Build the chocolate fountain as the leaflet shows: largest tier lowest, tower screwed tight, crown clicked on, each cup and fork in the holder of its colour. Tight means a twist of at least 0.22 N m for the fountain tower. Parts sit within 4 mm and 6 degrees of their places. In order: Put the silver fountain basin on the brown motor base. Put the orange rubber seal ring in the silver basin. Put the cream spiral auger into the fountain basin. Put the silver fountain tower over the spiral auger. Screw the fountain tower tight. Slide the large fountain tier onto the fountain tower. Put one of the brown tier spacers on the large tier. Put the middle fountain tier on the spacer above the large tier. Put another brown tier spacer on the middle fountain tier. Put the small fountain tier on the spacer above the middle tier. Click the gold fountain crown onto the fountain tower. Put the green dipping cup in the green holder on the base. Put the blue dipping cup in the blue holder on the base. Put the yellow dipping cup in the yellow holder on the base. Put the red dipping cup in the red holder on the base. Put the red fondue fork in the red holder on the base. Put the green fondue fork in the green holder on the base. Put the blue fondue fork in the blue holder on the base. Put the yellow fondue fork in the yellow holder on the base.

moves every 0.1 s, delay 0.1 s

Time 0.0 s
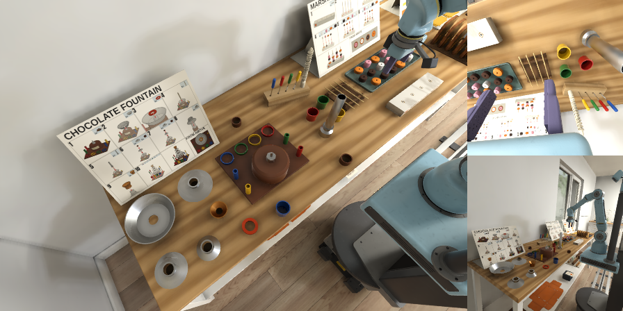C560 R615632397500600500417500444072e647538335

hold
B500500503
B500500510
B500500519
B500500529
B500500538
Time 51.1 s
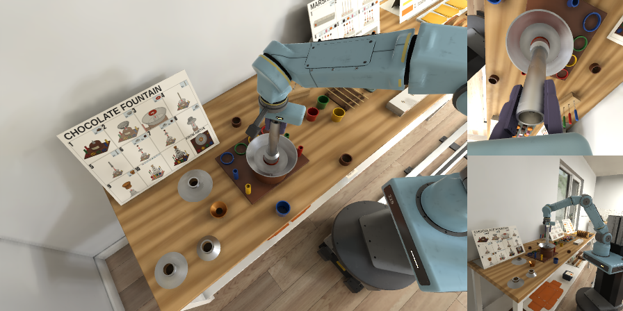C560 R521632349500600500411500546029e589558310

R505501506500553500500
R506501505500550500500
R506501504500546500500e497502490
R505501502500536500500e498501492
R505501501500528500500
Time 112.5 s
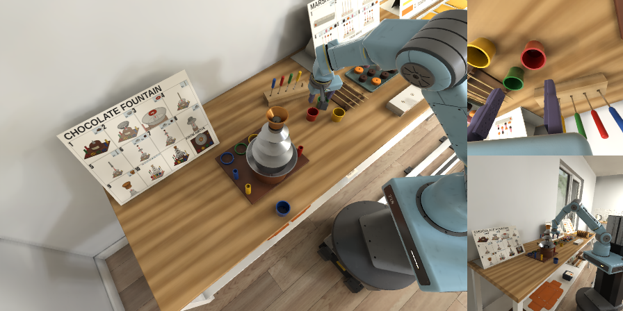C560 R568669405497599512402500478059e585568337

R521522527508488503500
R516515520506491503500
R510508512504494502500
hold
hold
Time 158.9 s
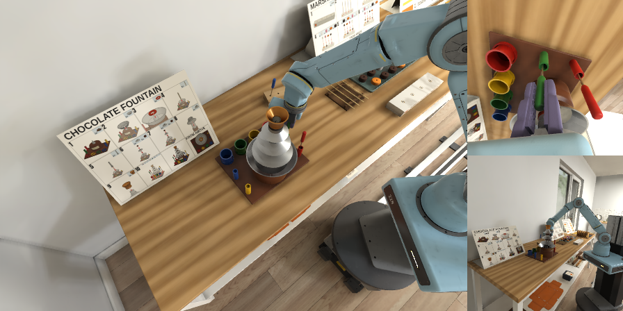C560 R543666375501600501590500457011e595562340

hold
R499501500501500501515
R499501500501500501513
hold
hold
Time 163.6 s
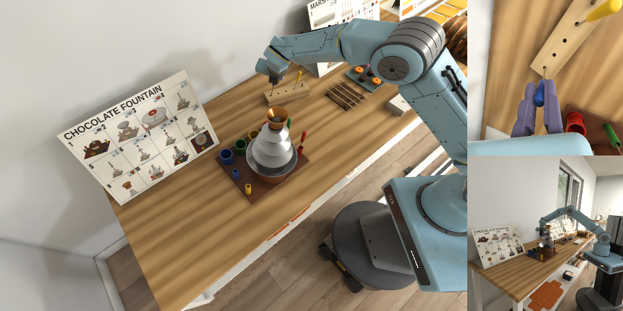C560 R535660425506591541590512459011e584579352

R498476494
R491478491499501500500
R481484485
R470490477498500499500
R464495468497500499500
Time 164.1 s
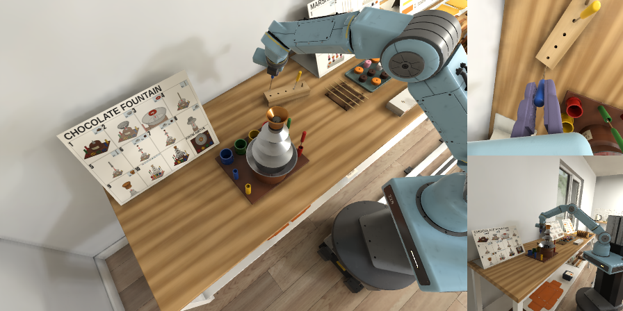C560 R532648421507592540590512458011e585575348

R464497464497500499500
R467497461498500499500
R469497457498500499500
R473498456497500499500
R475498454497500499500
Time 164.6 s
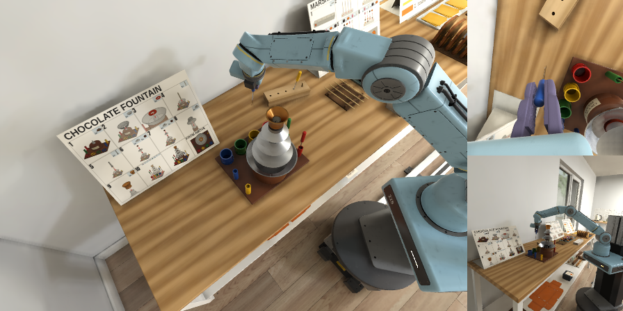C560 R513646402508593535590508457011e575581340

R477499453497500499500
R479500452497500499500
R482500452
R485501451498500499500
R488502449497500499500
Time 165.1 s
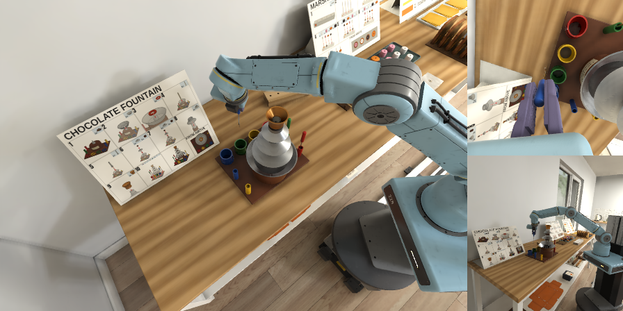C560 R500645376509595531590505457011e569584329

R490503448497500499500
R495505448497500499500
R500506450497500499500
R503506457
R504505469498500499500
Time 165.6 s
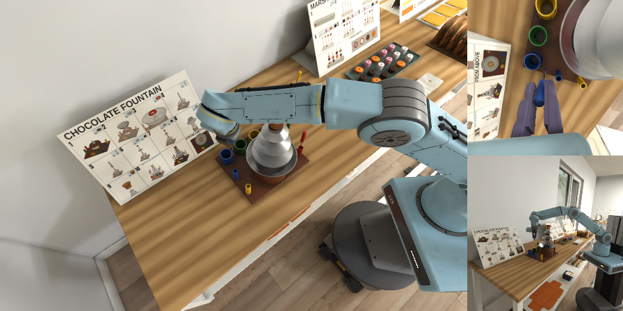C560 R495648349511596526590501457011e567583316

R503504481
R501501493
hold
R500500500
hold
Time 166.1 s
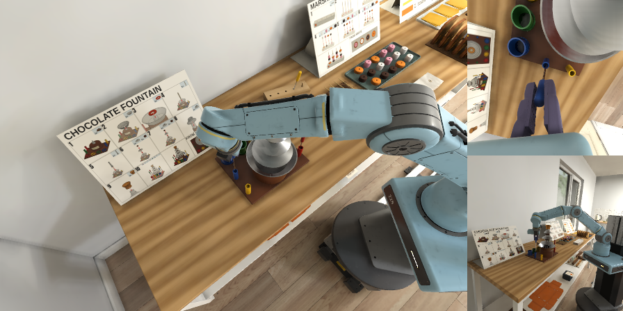C560 R496649340512596524590500457011e568581311

R500502500
R500505501501500500500e498502496
R500508501
R500511500
R500516501
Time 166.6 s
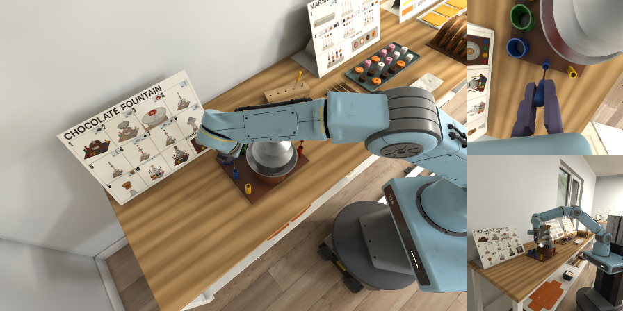C560 R496652340512596525590500457011e567582310

R499523502
R499525502499500499500
R499522502
R500516502500500500500
R500510501
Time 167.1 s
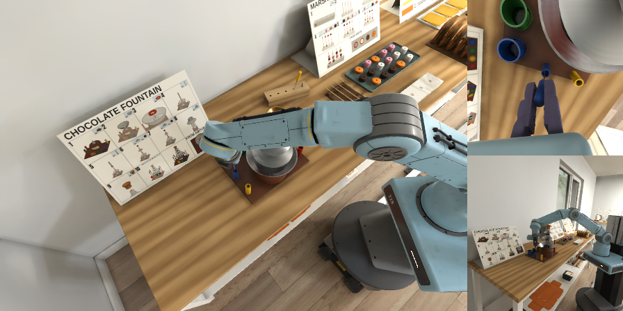C560 R495663340513596524590499457011e564586312

R500505501
hold
hold
R500502500500500500514
R500502500500500500513
hold
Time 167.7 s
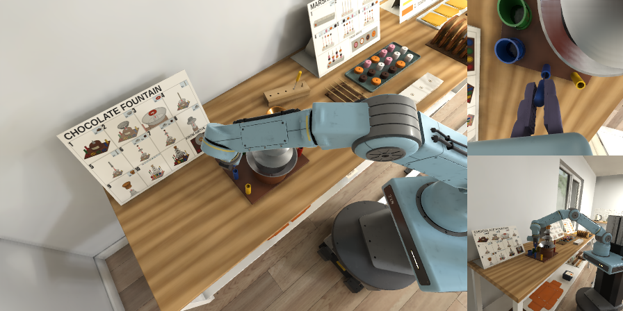C560 R495665341512596524590499457011e564587312

R500500500501500500500
hold
hold
R500498500
R501494498
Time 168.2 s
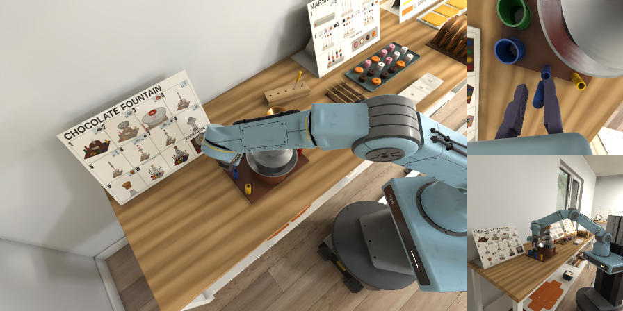C560 R495665341512596524590499457024e564587312

R500487496
R499478494
R499473500
R500472512502500500500
R502477527503500500503
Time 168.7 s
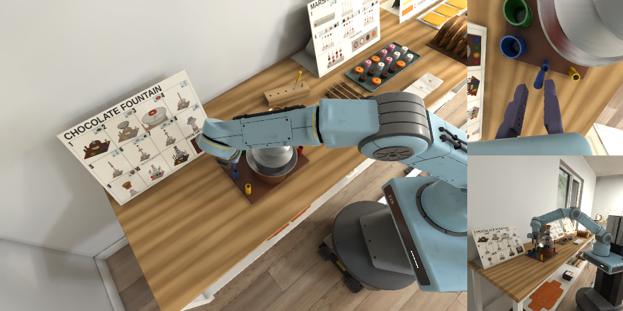C560 R495656339512596524590500457024e566584311

R506483540504500500503
R511488550505501499500
R514492551506501499500
R517495550506500500500
R521496549505500500500
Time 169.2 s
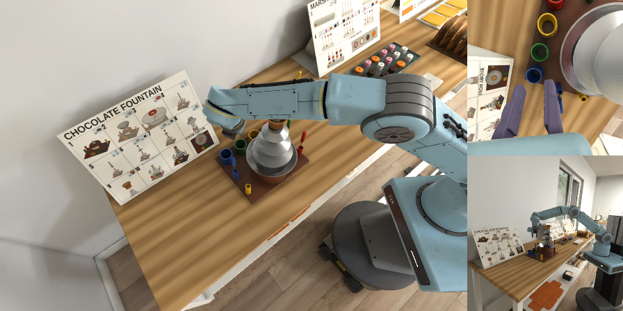C560 R500648361513594532590502456027e568581318

R524498548505500500500
R526500547506500499500
R527501546506500499500
R528502545506500500500
R531503544506500500500
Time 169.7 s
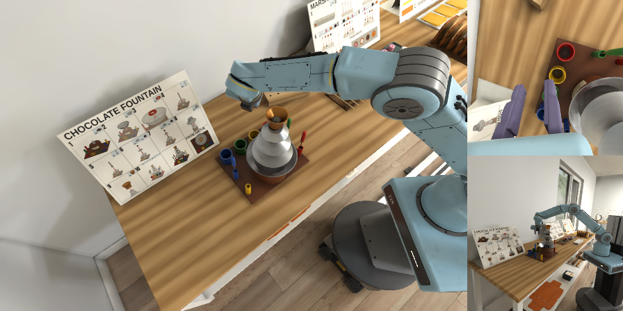C560 R514647386515590541590505457027e574576327

R533503542505500500500
R534505541505500499500
R534506539506500499500
R537506538506500500500
R539507536505501500500
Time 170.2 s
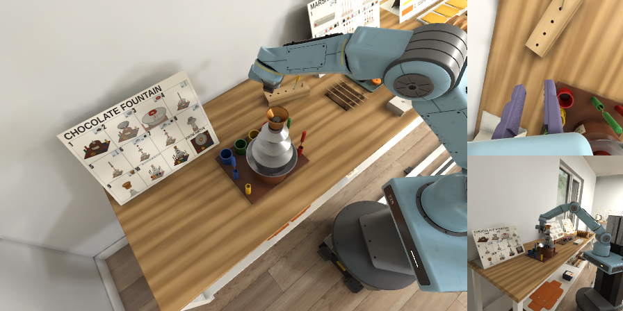C560 R533649408516585550590509457027e581572335

R541508533505501499500
R541509529506500499500
R538507523505500500500e505496502
R529506515503500500500e503497500
R517504507502500500500e502498500
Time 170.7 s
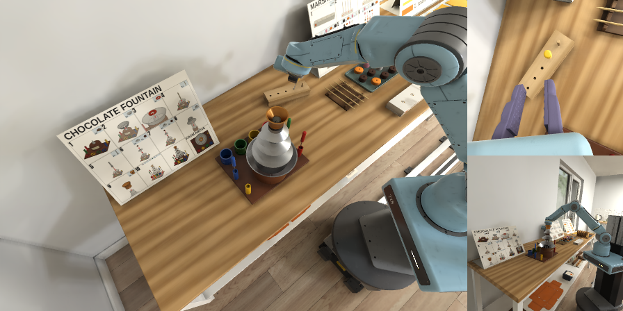C560 R555653424517580558590512458027e586568339

R507502503
hold
hold
hold
R501505503
R501510508500500499500
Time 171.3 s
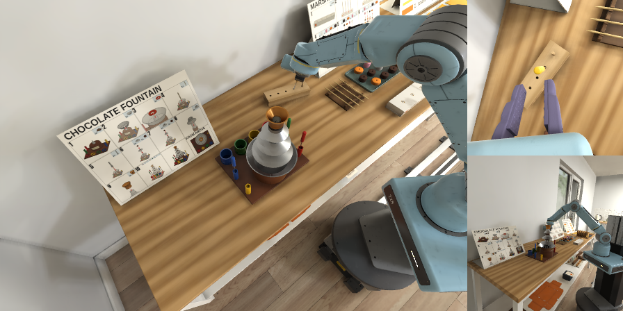C560 R559654426517579559590513458027e587568339

R502515512501500499500
R503518513
R503517513
R501514511
R500510507
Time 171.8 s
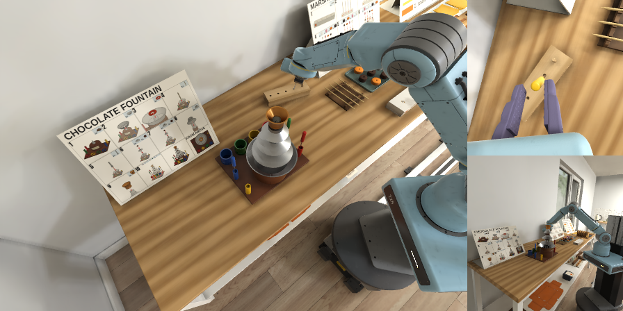C560 R561662432518578560590512458027e584574344

R500506505
hold
hold
R499500500500500500473
hold
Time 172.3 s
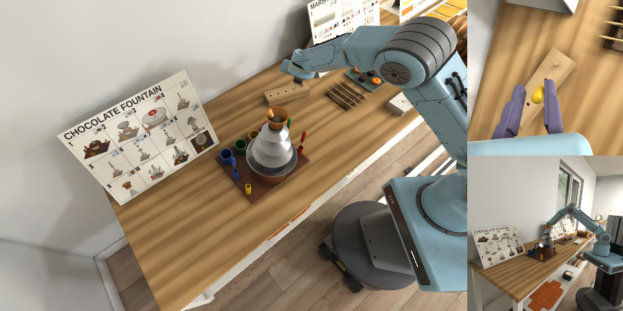C560 R561665434518578560590512458027e583576346

hold
hold
hold
hold
R501499500
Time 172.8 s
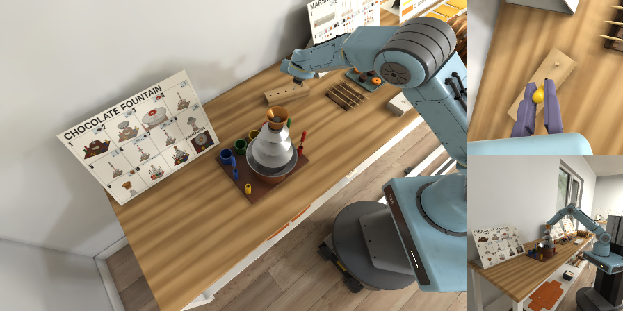C560 R560665434518578560590512458011e583576346

R501495499
R501490498
R501483497
R501477496
R501473496
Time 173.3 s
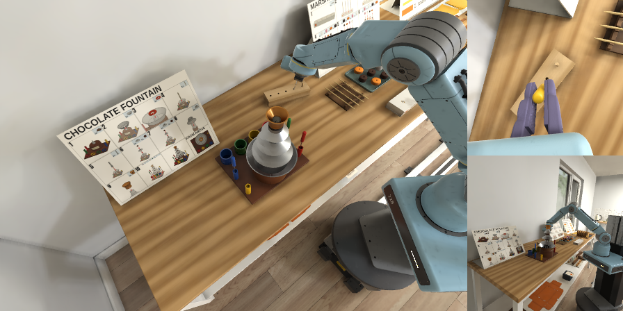C560 R561659433518578560590512458011e584574345

R500474495
R494475492
R486476486499500499500
R475478478
R468480470498500499500
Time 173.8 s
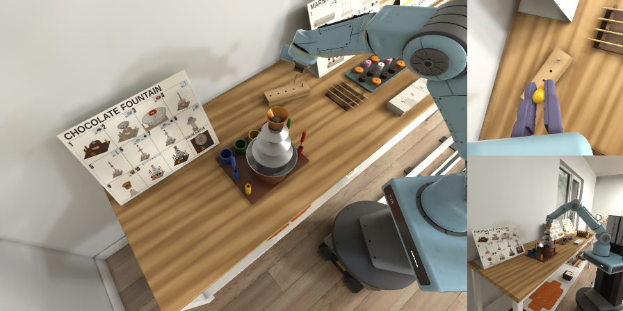C560 R557646428518578559590511458011e589567340

R465481464
R467482462498500500500
R468483460498500500500
R470485460498500499500
R471486457498500499500
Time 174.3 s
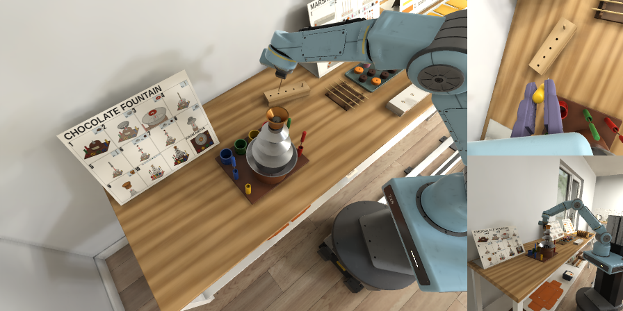C560 R538636409518580557590509458011e586565330

R473487457498500499500
R474487456498500499500
R474489454498500499500
R475491454498501499500
R475492452498501499500
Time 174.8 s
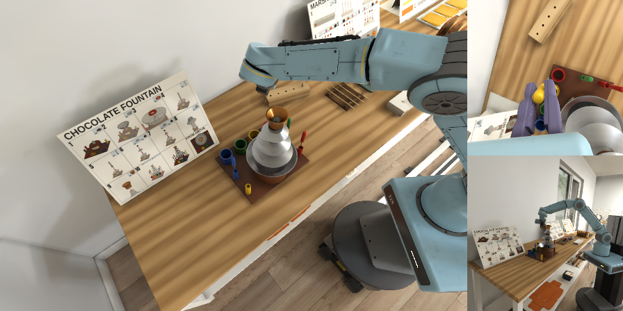C560 R523629385519582554590507457011e582566320

R477494452498500499500
R478495451498500500500
R479498450498500500500
R481501450498500499500
R483506449498500499500
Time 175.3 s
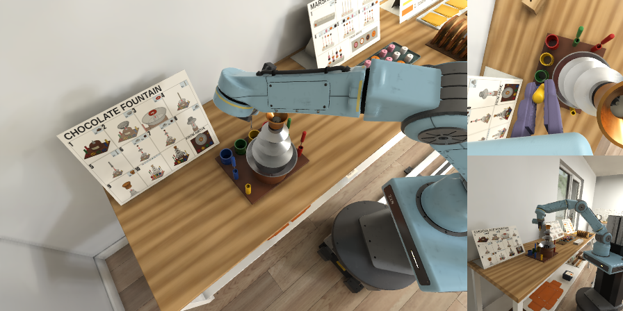C560 R510627359520584551590505457011e576569309

R487510451498500499500
R491518453498500499500
R495525455498500499500
R501534461498500499500
R505537470498500500500
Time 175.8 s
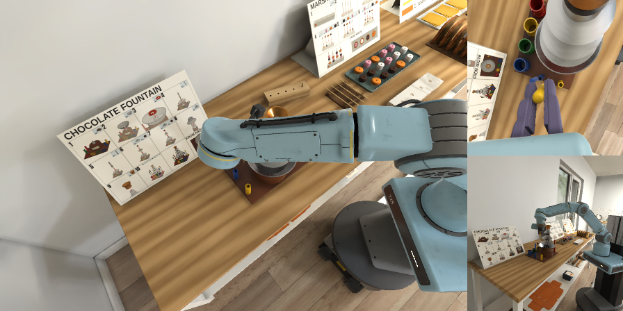C560 R504636333521585548590502457011e572575298

R507532482498500500500
R507523490
R504512495
hold
hold
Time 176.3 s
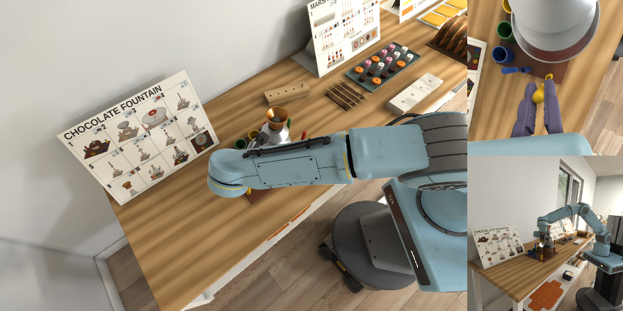C560 R506648326522586546590501457011e571576293

hold
R500504500
R500508500499500500500
R500510500
R500512500
R500519501
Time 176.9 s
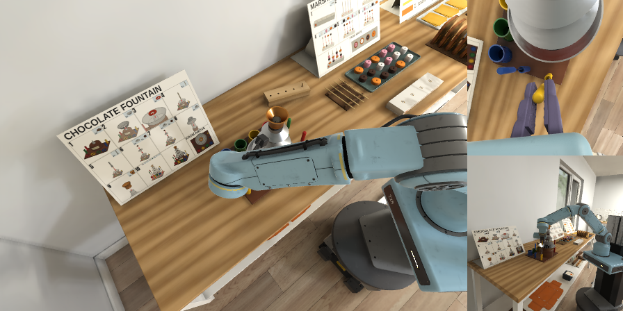C560 R506652326522586545590500457011e571577294

R499525502
R499525502499500500500
R499520501
R500513501
R500509501
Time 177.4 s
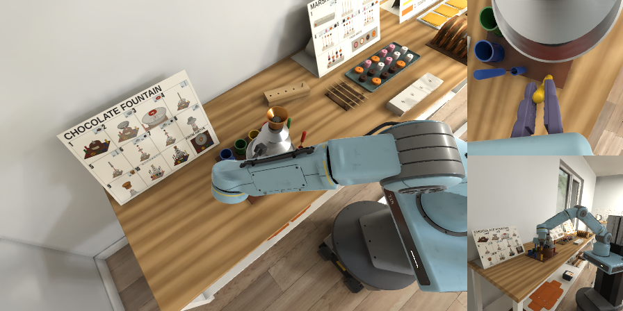C560 R506663327522587545590500457011e567582294

hold
hold
R500502500500500500514
R500502500500500500513
hold
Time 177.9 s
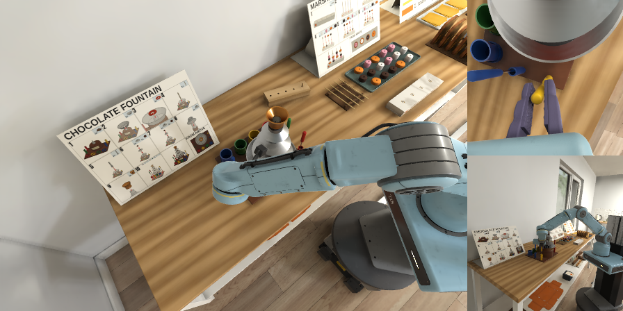C560 R506665327522587545590500457020e567583294

hold
R500498499
R500496498
R500490494
R498482490
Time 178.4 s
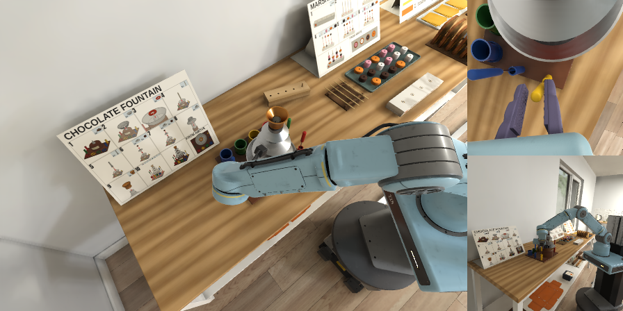C560 R506664326522587545590500457024e567582294

R496476486
R495473483
R495471478
R496468473
R497466470
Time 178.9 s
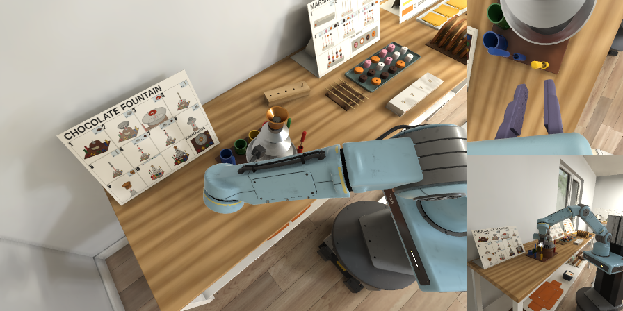C560 R503650317521587545590500457024e569579291

R497465469
R497465470
R498467470
R498473472
R498484479
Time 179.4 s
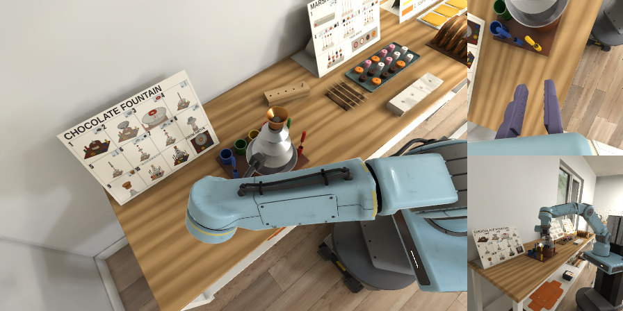C560 R502631300521587545590500457024e572578283

R498493487
R500498495
hold
hold
hold
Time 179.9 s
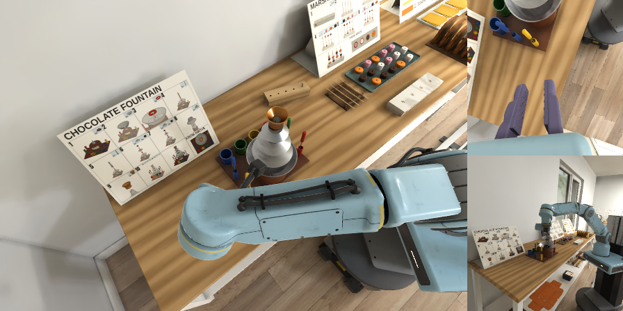C560 R501628296521587545590500457024e571580281

hold
hold
hold
hold
hold
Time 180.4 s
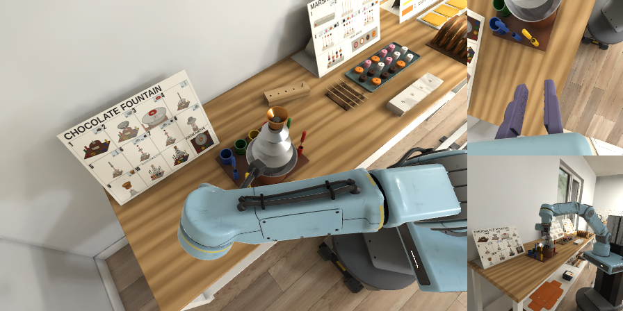C560 R501628295521587545590500457024e571580281

hold
hold
hold
hold
hold
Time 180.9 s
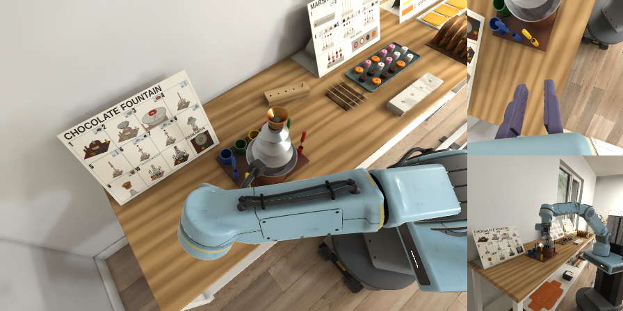C560 R501628295521587545590500457024e571580281

done
